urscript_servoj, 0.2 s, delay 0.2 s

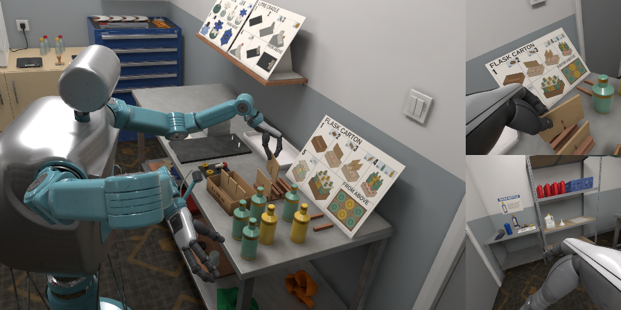R joints 138 41 -129 144 65 -113 -147, 456 -309 221, 77 -15 -61, -19 -98 0, 96, tips 15 -12 123, 21 106 124, 4 106 125. L joints 69 31 -26 74 46 -79 29, 691 280 155, 5 -32 -95, -99 -14 -1, 0, tips 15 -41 125, 21 -55 126, 4 -55 125. Torso joints 232. Base. Camera 387 -973 872, 11 86 -49, 99 -8 8
servoj([2.4118, 0.7087, -2.2592, 2.5094, 1.1371, -1.9759, -2.5664]) # right
rq_move(0) # right
set_thumb([0.015, -0.012, 0.123]) # right
set_index([0.021, 0.106, 0.124]) # right
set_middle([0.004, 0.106, 0.125]) # right
servoj([1.2080, 0.5451, -0.4506, 1.2983, 0.7985, -1.3728, 0.5062]) # left
rq_move(255) # left
set_thumb([0.015, -0.041, 0.125]) # left
set_index([0.021, -0.055, 0.126]) # left
set_middle([0.004, -0.055, 0.125]) # left
set_torso([0.232])
set_base([0.000, 0.000, 0.0000])

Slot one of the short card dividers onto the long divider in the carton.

servoj([1.2660, 0.5575, -0.4333, 1.2934, 1.0050, -1.4762, 0.2320]) # left
set_thumb([0.016, -0.052, 0.120]) # left
set_index([0.020, -0.047, 0.123]) # left
set_middle([0.004, -0.050, 0.124]) # left
